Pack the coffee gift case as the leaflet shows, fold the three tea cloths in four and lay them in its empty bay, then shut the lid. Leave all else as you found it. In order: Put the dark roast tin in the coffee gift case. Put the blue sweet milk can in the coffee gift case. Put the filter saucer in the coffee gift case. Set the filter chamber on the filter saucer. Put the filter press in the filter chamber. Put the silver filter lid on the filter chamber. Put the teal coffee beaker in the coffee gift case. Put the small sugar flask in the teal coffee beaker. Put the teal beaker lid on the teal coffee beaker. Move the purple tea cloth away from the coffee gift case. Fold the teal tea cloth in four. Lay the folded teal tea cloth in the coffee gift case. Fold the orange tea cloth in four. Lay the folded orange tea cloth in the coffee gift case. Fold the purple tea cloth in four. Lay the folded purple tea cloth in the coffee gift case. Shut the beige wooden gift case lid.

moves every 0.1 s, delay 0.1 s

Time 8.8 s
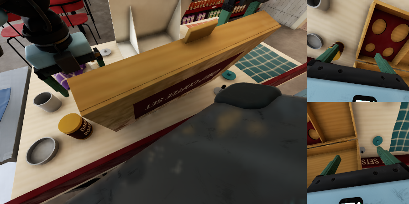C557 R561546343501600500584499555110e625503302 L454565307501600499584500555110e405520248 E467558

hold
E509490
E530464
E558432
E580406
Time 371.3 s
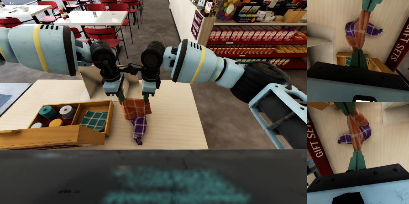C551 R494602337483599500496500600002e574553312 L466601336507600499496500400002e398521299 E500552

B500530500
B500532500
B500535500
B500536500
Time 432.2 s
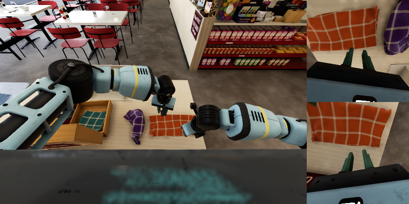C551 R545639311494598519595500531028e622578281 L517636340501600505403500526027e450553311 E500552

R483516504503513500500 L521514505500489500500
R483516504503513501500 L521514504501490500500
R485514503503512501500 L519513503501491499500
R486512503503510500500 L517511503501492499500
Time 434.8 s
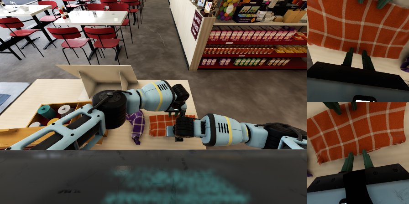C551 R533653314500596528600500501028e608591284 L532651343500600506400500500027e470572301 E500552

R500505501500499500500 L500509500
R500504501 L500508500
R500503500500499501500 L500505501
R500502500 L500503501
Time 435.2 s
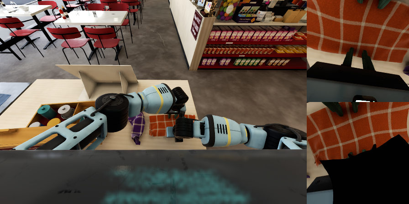C551 R532655314499596528600500502028e608591283 L532655343500600506400500500027e471574300 E500552

hold
L500502500
R500502500
hold
R500502500500500500494 L500502500500500500495
hold
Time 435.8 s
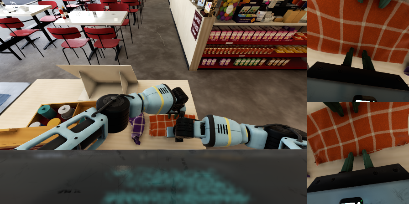C551 R532655314499596528600500503028e608591283 L532655343500600507400500500026e472574300 E500552

hold
hold
R500502500499500499494 L500502500500500500494
hold
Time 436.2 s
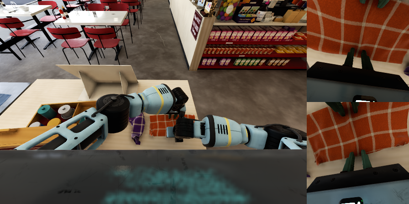C551 R532655314499596528600501503017e608591284 L532655343500600506400500500017e472574300 E500552

R501502500500500500500
hold
hold
R501502500500500500495 L499502500500500500494
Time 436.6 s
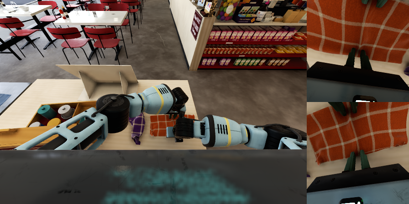C551 R532655314499596528600501503016e608591284 L532655343500600506400500500017e472574300 E500552

hold
L500502501
R501502500499500499496 L500502501500500500496
hold
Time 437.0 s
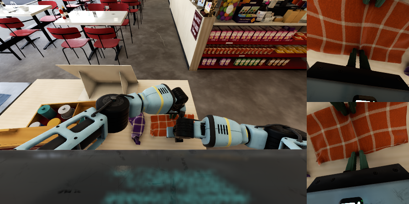C551 R532655314498596528600501503006e608591283 L532655343500600506400500500006e472574300 E500552

hold
hold
R501502501500501500495 L499502500500500500495
hold
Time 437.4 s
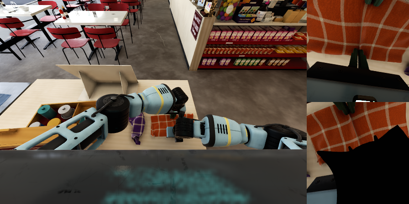C551 R532655314499596527600501503000e608591284 L532655343500600506400500500001e471574300 E500552

R501502500 L500502500
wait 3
R501500500
R501498500500500499516
R501495501
R500493501500500500524
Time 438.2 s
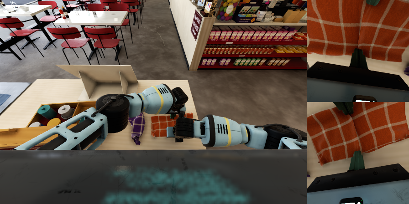C551 R532654314499596528600500503010e608591284 L532655343500600506400500500001e471574300 E500552

R500494500500500500500
R500496500
R500498500
hold
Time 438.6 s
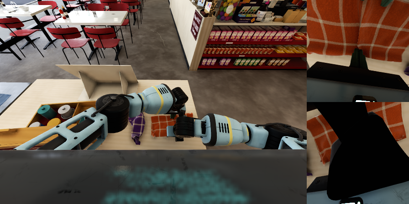C551 R532652314499596528600500503027e608590284 L532655343500600506400500500001e471574300 E500552

hold
R502500502500498500504
R504500503500496500500
R506501504500495500500
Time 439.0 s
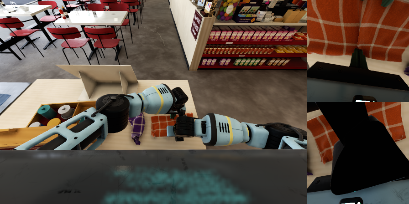C551 R533651315499596528600500505031e609590284 L532655343500600506400500500001e471574300 E500552

R506502504500494500500
R505505504500495500500
R503508502
R501508501
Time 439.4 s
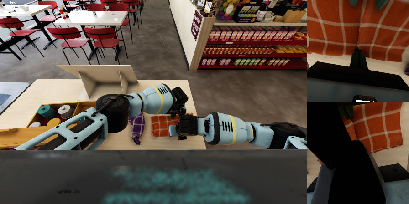C551 R535653316497596528599500512031e611589283 L532655343500600506400500500001e471574300 E500552

R500506500
hold
hold
hold
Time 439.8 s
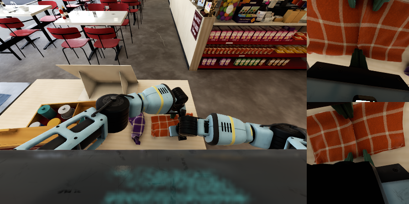C551 R535654317497596528599500512031e611589283 L532655343500600506400500500001e471574300 E500552

R500500500
R500498500
R500497498
R500499497
R500503497
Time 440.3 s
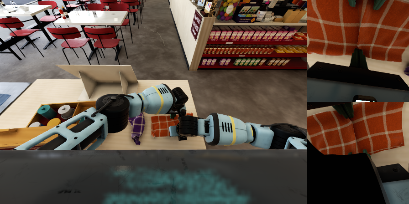C551 R535654316497596528599500512031e611589283 L532655343500600506400500500001e471574300 E500552

R500505499e499499502
hold
hold
hold
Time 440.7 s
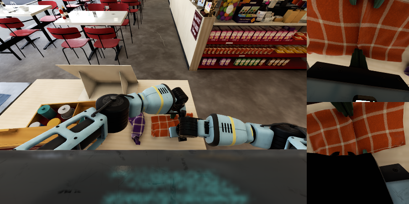C551 R535654315497596528599500512031e611589283 L532655343500600507400500500001e471574300 E500552

R501502500499500500494
hold
hold
hold
R501502501500500499495
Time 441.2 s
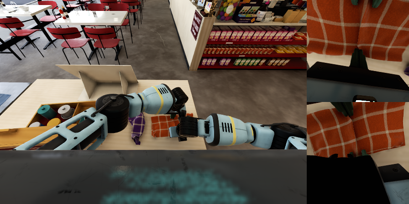C551 R535654315497596527599500512021e611589283 L532655343500600507400500500001e471574300 E500552

hold
hold
hold
R501502500500501500495
hold
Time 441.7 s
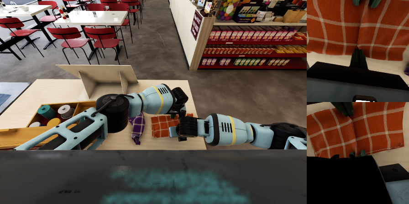C551 R535654315497596527599500512016e611589283 L532655343500600507400500500001e471574300 E500552

hold
hold
R501502500500500499494
hold
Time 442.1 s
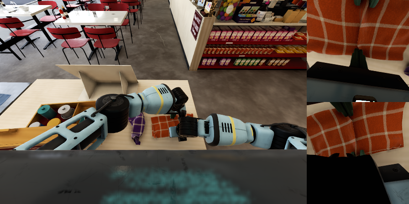C551 R535654315497596527599500512010e611589283 L532655343500600507400500500001e471574300 E500552

hold
hold
R500502500500500500497
hold
hold
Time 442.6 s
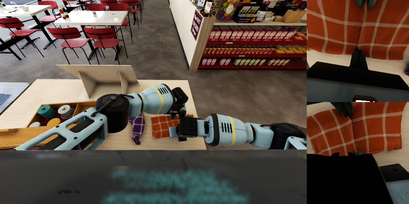C551 R535654315497596528599500512009e611589283 L532655343500600507400500500001e471574300 E500552

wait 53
R501501500
R501500500
hold
R500500501
hold
hold
hold
R500499500500500500508
hold
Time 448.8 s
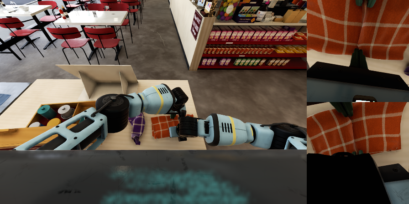C551 R535654315497596528599499512017e611589283 L532655343500600506400500500001e471574300 E500552

R500498500
hold
hold
R500500500
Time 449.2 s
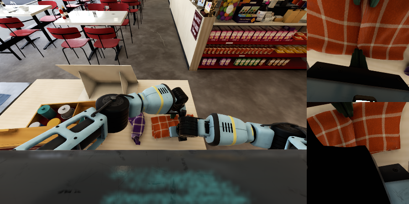C551 R535653315497596528599499512017e611588283 L532655343500600506400500500001e471574300 E500552

R498500500
R497500500
R498503501
R499505500
R500504500
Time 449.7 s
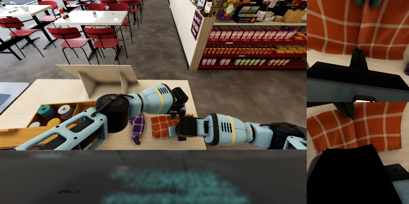C551 R535654315497596528599499512017e610589283 L532655343500600506400500500001e471574300 E500552

R500502500
hold
hold
R500502500499500500494
hold
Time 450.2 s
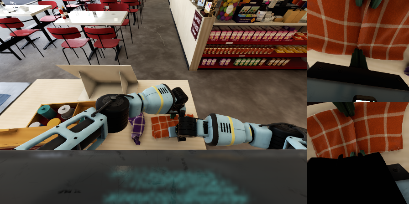C551 R534654315497596527599500512016e610589283 L532655343500600507400500500001e471574300 E500552

hold
hold
R501502500500500499496
hold
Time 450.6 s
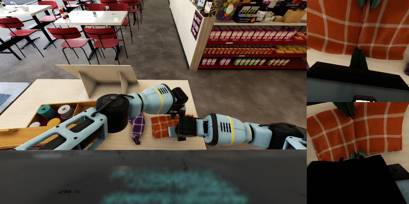C551 R534654315497596527599500512010e610589284 L532655343500600507400500500001e471574300 E500552

R501502500500500500500
hold
R501502500500500500495
hold
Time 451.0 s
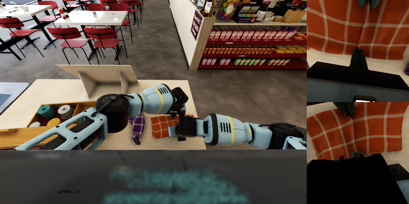C551 R534654315497596527599500512008e610589283 L532655343500600507400500500001e471574300 E500552

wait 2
R501501500
R501500500 L500501500
R501499500 L500499500
R501497500 L500497500
R500496500 L499496500
R500495500 L499495500
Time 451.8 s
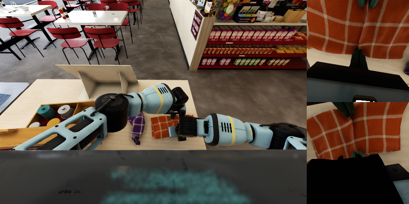C551 R535653315497596527599500512008e611589283 L532654343500600507400500500001e470573301 E500552

R500495500 L500495500
R500496500 L500495500
R500496500 L500495499
R500495500 L500495500
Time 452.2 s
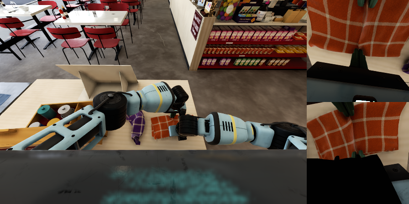C551 R535651315497596527599500512008e611588284 L532651343500600506400500500001e469572302 E500552

R500496499 L500495500499499501500
R500497499 L500497500
R500498500 L501498499500500500500
R500499500 L500498500
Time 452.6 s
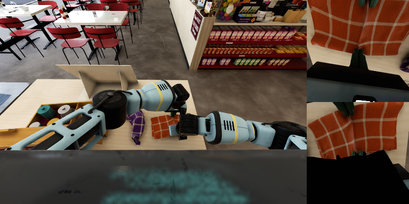C551 R535649315497596527599500512008e611588284 L532650343500600506400500499001e469571302 E500552

L500499500
hold
R500500500
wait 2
R500502500 L500502500
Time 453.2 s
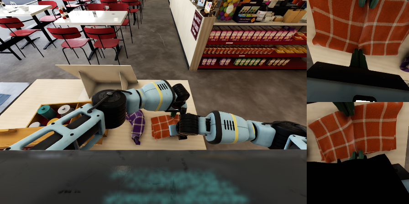C551 R535649315497596527599500512008e611587284 L532649343500600506400500500001e469571302 E500552

R500503500 L500504500
R500505500 L500506500
R500506500 L500507500
R500506499 L500507500500501500500
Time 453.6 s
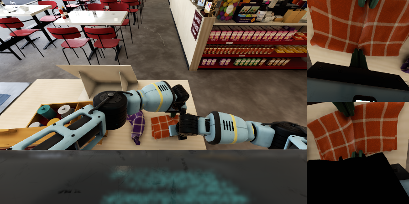C551 R535651315497596527599500512008e611588284 L532652343500600506400500500001e470572301 E500552

R500506500 L500507500
R501505500 L500506500
R501503500500499500520 L500505500
hold
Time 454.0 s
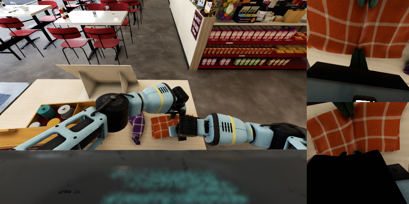C551 R535653315497596527599500512013e611589283 L532654343500600506400500500001e471573300 E500552

R500501500 L500501500
hold
hold
hold
R500498501
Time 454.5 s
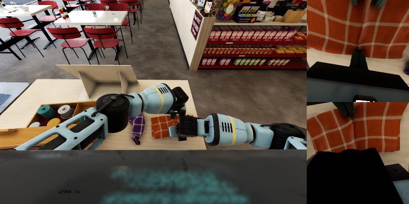C551 R535653315497596527599500513028e611589283 L532654343500600506400500500001e472574300 E500552

R500497503501501500500
R500496506503501501500
R499497508503502501500
R499498509503502500500
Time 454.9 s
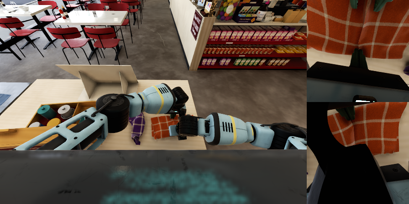C551 R535652318496595530599500511028e611589283 L532654343500600506400500500001e471574300 E500552

R499500510503502500500
R499500508
R500500506502501500500e499497503
hold
